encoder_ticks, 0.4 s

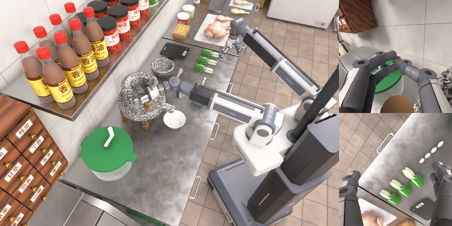R joints -14 102 228 0 -103 -76, 663 -14 232, 0 0 -100, 0 100 0, 126, tips 0 -75 146, 12 74 147, -12 74 147. L joints 42 95 89 -76 -47 153, 433 754 347, 3 99 -13, 97 -6 -23, 0, tips 0 3 143, 12 -6 145, -12 0 144. Torso joints 677. Camera -446 923 1349, 57 -25 -79, -40 -92 1
1885,3214,228,2048,881,1187,126,0,-75,146,12,74,147,-12,74,147,2530,3126,89,1188,1510,3790,0,0,3,143,12,-6,145,-12,0,144,677

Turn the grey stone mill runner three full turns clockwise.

1885,3214,228,2048,881,1187,126,0,-75,146,12,74,147,-12,74,147,2573,3117,175,1219,1615,3759,0,0,6,143,12,-7,146,-12,-6,146,677
